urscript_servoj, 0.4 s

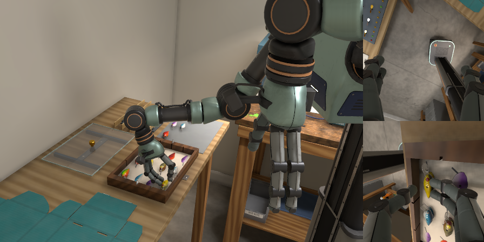R joints 21 2 62 13 -109 24, 426 -208 38, -43 19 -88, 81 -36 -47, 21, tips 0 -20 145, 12 18 147, -12 19 147. L joints 12 117 140 -63 78 -46, 314 327 461, 0 0 -100, 0 -100 0, 126, tips 0 75 145, 12 -74 147, -12 -74 147. Torso joints 934. Base. Camera 504 750 763, -11 -88 -46, -99 9 7
servoj([0.3751, 0.0313, 1.0750, 0.2249, -1.8966, 0.4200]) # right
rq_move(212) # right
set_thumb([0.000, -0.020, 0.145]) # right
set_index([0.012, 0.018, 0.147]) # right
set_middle([-0.012, 0.019, 0.147]) # right
servoj([0.2030, 2.0378, 2.4408, -1.1063, 1.3625, -0.7992]) # left
rq_move(0) # left
set_thumb([0.000, 0.075, 0.145]) # left
set_index([0.012, -0.074, 0.147]) # left
set_middle([-0.012, -0.074, 0.147]) # left
set_torso([0.934])
set_base([0.000, 0.000, 0.0000])

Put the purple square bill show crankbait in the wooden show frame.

servoj([0.3254, 0.0266, 1.2052, 0.1966, -1.9053, 0.4301]) # right
rq_move(213) # right
set_thumb([0.000, -0.019, 0.145]) # right
servoj([0.2074, 2.0295, 2.4422, -1.1097, 1.3705, -0.7954]) # left
set_base([0.000, 0.000, -0.0001])
